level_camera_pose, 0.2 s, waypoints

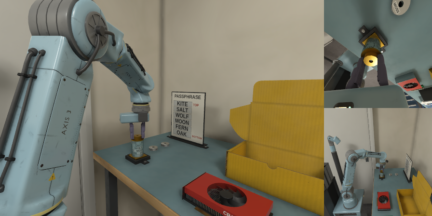R -78 180 605, 0 100 1, 95 -1 32, 29. Base. Camera 1125, 0 12 99, 100 -1 0
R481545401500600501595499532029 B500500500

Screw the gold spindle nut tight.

R480544401499600501596500528000 B500499500
